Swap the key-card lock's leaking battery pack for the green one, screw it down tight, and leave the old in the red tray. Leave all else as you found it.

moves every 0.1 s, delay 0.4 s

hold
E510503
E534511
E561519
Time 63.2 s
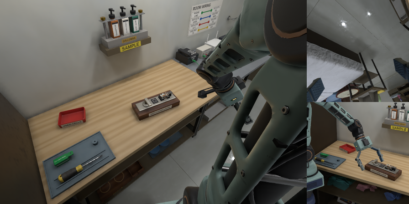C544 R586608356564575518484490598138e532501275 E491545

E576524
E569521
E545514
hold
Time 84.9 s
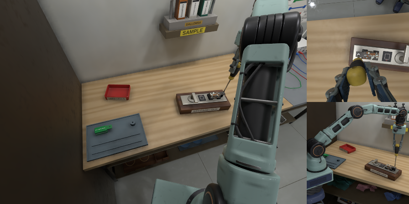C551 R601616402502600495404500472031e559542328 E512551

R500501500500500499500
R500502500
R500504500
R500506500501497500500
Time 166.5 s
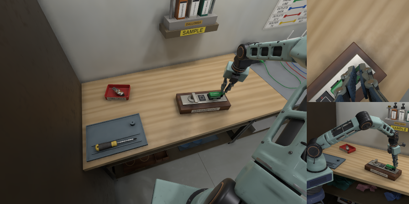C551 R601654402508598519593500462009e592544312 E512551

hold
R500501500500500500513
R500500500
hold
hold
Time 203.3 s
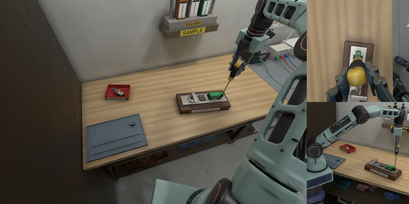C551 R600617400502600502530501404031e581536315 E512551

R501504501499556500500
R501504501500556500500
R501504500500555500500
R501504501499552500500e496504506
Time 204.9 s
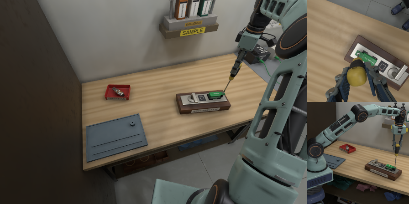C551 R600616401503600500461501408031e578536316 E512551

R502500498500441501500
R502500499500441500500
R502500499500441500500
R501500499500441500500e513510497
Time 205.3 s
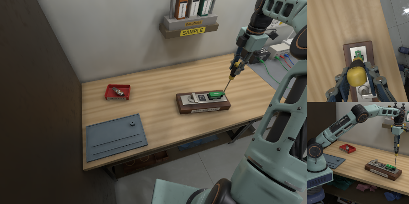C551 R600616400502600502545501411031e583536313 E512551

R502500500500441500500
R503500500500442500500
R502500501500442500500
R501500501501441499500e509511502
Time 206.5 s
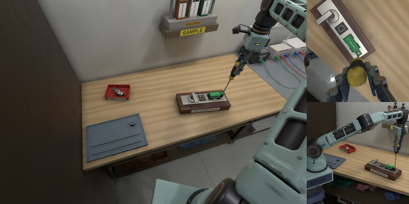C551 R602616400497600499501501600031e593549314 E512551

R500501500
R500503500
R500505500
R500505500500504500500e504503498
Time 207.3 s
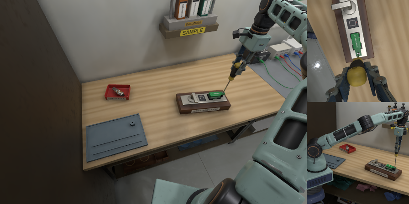C551 R602617401497600498481501598031e593550315 E512551

R499504499500557500500e495487495
R498504500500558500500e494488496
R498504500500558500500e493489497
R498504500500559500500e492490499
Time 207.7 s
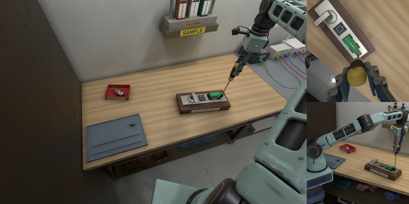C551 R602617400497600501546501589031e593546313 E512551

R499504501500558500500e490490500
R499504501500558500500e489491502
R499504501500558500500
R499504501500559500500
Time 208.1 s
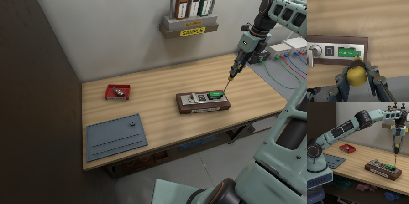C551 R601617400499600503598501522031e590541312 E512551

R499504502500558500500
R499504503499558500500
R499504503499559500500e489500508
R500504502500559500500e491500507
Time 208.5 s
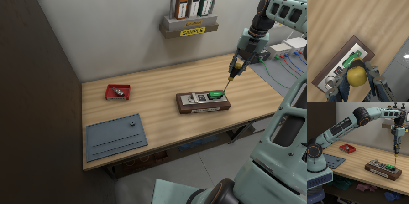C551 R600617400501600503579501439031e585537313 E512551

R500504501500558500500e491501507
R501504502500558500500e490503508
R501504502499558500500e490504509
R501504502499554500500e492505508
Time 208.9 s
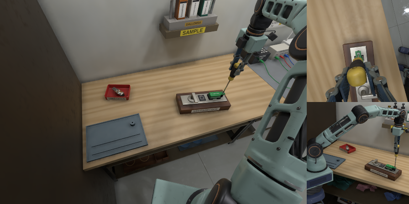C551 R600617401502600501515501401031e580537315 E512551

R500500501500535500500
R500496500500509500500
R499495499500478500500
R499497498500453500500
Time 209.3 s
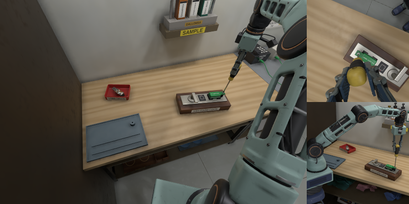C551 R601617402502600499427500432031e576538319 E512551

R499499498500443500500
R499500498500442500500e511497491
R500500498500442500500
R500500498500441500500
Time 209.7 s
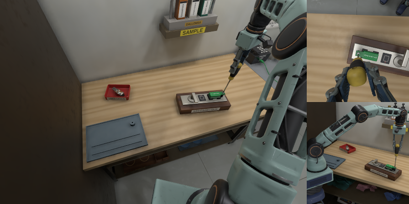C551 R600616401502600499431500428031e576537318 E512551

R500500498500442500500
R500500498500442500500e514503493
R502500498500441500500
R502500498500442501500
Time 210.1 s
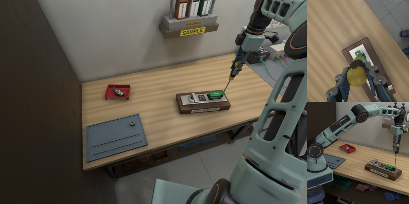C551 R600616401503600501512501401031e580536314 E512551

R502499499500442500500
R502500500500442500500
R502500500500442500500e512512500
R502500501500441500500
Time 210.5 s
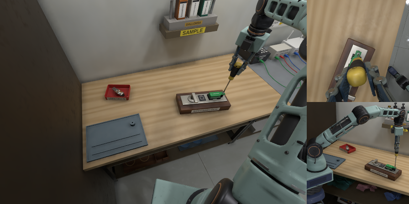C551 R600616400501600503585501447031e586537312 E512551

R502500501500441500500
R501500502501441500500
R501500502501441499500e507512503
R502500501500442499500
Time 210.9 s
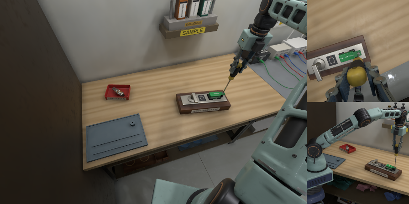C551 R601616400498600502595501531031e591542312 E512551

R501500502500441500500
R500500503500441500500
R499501502501441500500
R498500502501445500500e502508503
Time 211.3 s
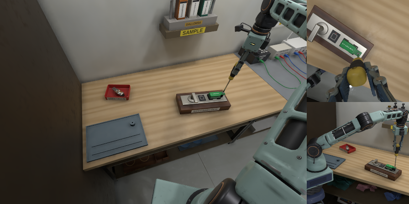C551 R602616400497600500536501593031e593547314 E512551

R499500500500465500500
R500500500
hold
R500499500500500500500
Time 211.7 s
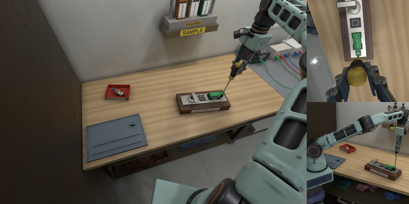C551 R602616401498600498451500587031e593551316 E512551

hold
R500500500
hold
hold
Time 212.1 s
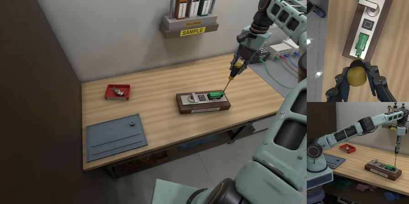C551 R602616401498600497434501575031e593552316 E512551

R500501500
R500502500
R500505500
R500506499500503499500
R500505499500523500500
R501505499500544500500
R501504499500553501500
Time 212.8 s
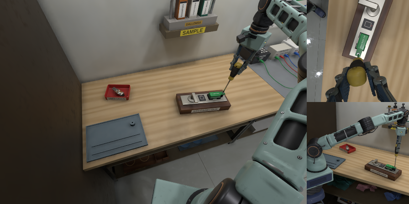C551 R602617401498600497434501575031e593552316 E512551

R500504499500555500500e501493495
R500504499499555500500e500494495
R500504499500556500500e500492496
R500504499500556500500
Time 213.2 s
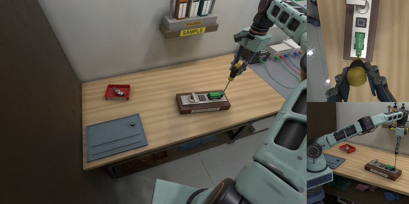C551 R602617401498600498462501593031e593550315 E512551

R499504499500556500500
R499504500500556500500
R499504500500556500500
R499504500500556500500
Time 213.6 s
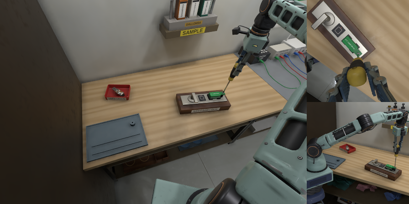C551 R602617400497600501552501586031e593545313 E512551

R498504501499555500500e491493501
R498504501499556500500e492494502
R499504501500556500500e490493504
R499504501500556500500e488494504
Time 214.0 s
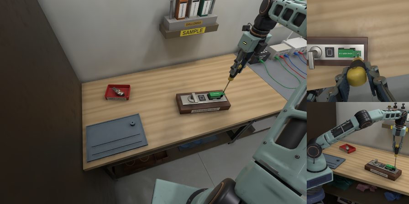C551 R601617400498600503596501529031e590541312 E512551

R499504502499556500500e488497506
R499504502499556500500e488497507
R499504502500555500500e489498507
R500504502500556500500
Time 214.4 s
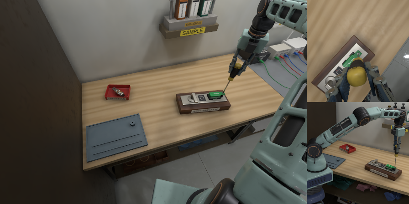C551 R601617400500600503580502440031e585537313 E512551

R500504502499555500500
R501504502499556500500
R501504502500556500500
R501504501500555500500
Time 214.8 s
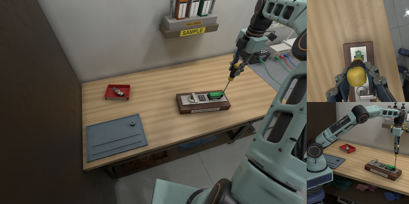C551 R600617401502600502510501401031e580536315 E512551

R501504501499555500500e494504507
R501505501499556500500e496505507
R502504501499552500500e495505505
R501500500500532500500
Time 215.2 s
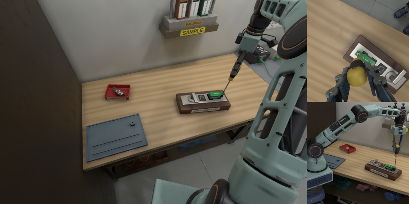C551 R601617401502600499433501426031e575537319 E512551

R500496500500508499500
R499496500500478499500
R498497500500453499500
R498499499500443500500
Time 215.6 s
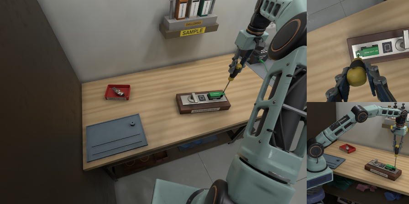C551 R601617402501600498401500487031e574539321 E512551

R498499499500442500500e510498493
R499499499500442500500
R500500498500442500500
R500500498500442501500
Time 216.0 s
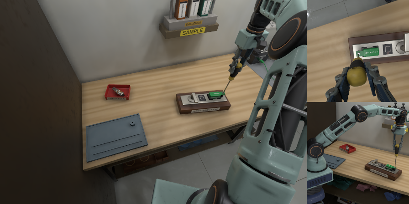C551 R601616402502600498407501462031e574537320 E512551

R499500497500441500500
R500500498500441500500e513501492
R501499498500442500500
R502500498500442500500
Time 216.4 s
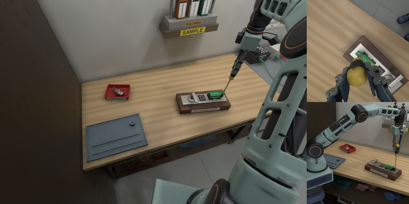C551 R600616401503600501481501402031e579536315 E512551

R501500498500442500500
R501500499500442500500e514508497
R503500500500441500500
R503501500500442500500
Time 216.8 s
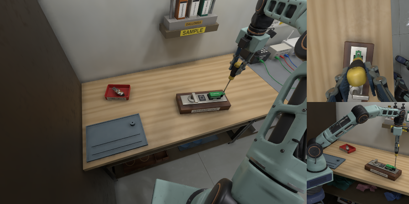C551 R600616400501600503565501424031e584536312 E512551

R501500500500441499500
R501500501500442499500e509512501
R502500501500441500500
R502500502500441500500
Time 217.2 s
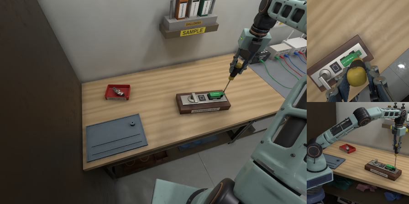C551 R601616400498600503600502502031e589540312 E512551

R501500502501442500500
R500500502501441500500
R501500502500446499500e503512505
R500500501500466499500
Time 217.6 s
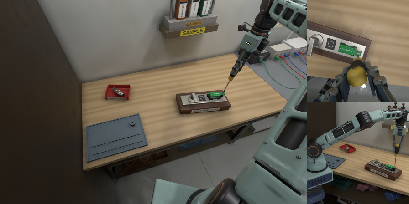C551 R602617400497600501562501579031e592546313 E512551

R500500500500488500500
hold
hold
R499502500
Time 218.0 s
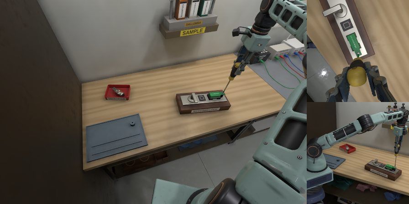C551 R602616401498600499485501599031e593550315 E512551

R498503500
R499504500
R500505500500504500500
R499505499500524500500
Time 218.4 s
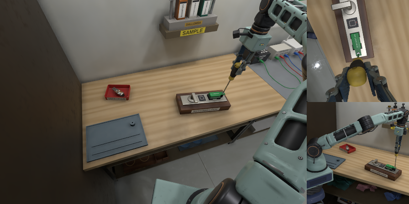C551 R602616401497600499480501598031e593550315 E512551

R500505499500545501500
R500504499500555501500
R499504499500557501500
R498504499500558500500e497490495
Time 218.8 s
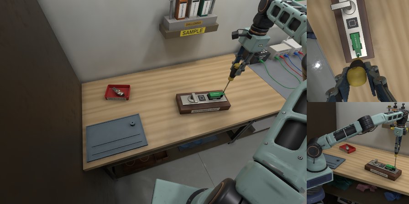C551 R602617401498600499487501599031e593549315 E512551

R498504499500558500500
R498504500500558501500
R498504500499558501500
R497504501499557500500
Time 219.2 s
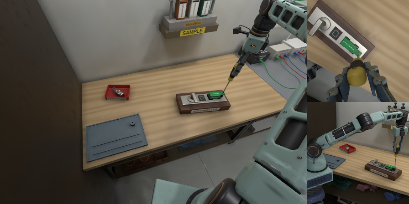C551 R602618400497600501564501577031e592544312 E512551

R497504501499557500500e491493501
R498504501500557500500
R499504501500558501500
R499504501500559501500
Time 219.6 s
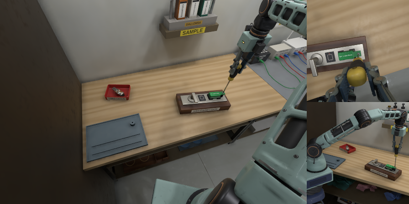C551 R601617400499600503600501501031e588539312 E512551

R498504502499558500500
R498504502499558500500e489500508
R499504502500553500500
R500500501500534501500
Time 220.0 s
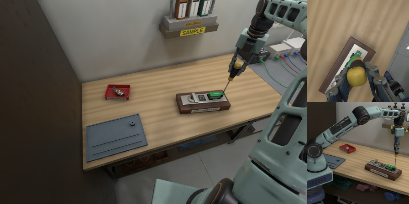C551 R600617400501600503574501433031e584537313 E512551

R500496500500509501500
R499495499500478500500
R499496498500454500500
R501499498500444500500
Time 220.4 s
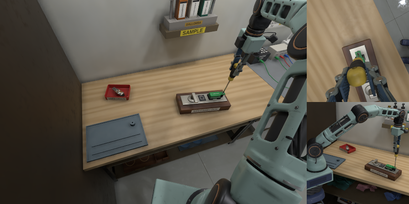C551 R600618401503600501493501400031e579536316 E512551

R502501498500443500500e514504493
R501500498500442500500
R501500499500443500500
R502499500500442500500
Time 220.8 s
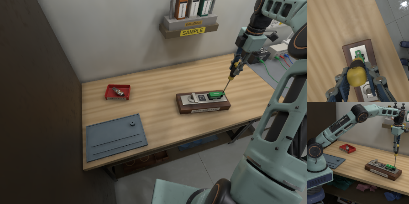C551 R600616400502600502534501406031e581536314 E512551

R502500499500446500500e513509498
R502500499500466500500
R501500500500488500500
hold
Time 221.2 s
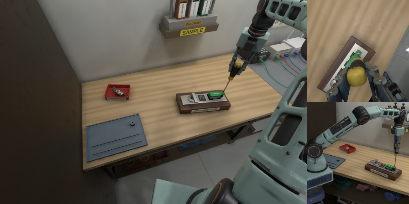C551 R600616400500600503594501465031e586538312 E512551

hold
R500501500
R499502500501500500500
R499504501
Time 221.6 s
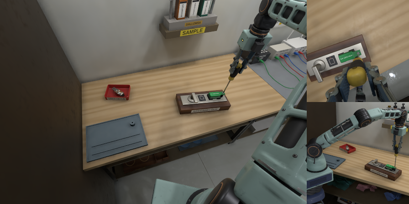C551 R601616400499600502600501506031e589540312 E512551

R500505500500504500500
R499505501500524500500
R498505501500546500500
R498504501500555500500
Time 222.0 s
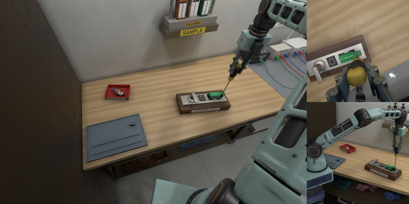C551 R601617400499600503600501506031e589540311 E512551

R498504501500557500500e490494503
R499504502500558500500e490497504
R499504502500555501500
R499504501500535500500
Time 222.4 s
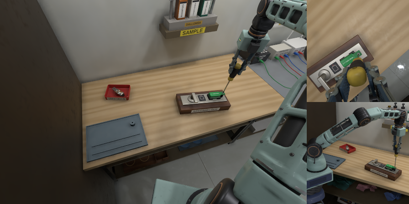C551 R600618400500600503592501461031e585537313 E512551

hold
R500504500
R501504500500501501500
R501504500500504501500
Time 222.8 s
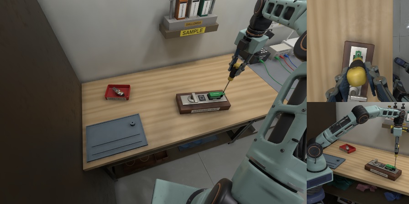C551 R600618401502600502536501407031e581536314 E512551

R500504501500521501500
R500504502500539500500
R499504502500546500500
R500504502500546500500
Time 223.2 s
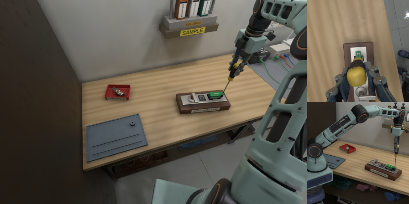C551 R600618401503600502532501405031e581536314 E512551

R500504501500541500500e496503505
R500504501500534500500
R501504500500521501500
hold
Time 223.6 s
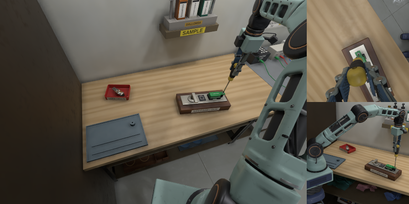C551 R600618401503600500480501402031e577536317 E512551

R500504500
hold
R500504500500502500500
R500504500500497500500
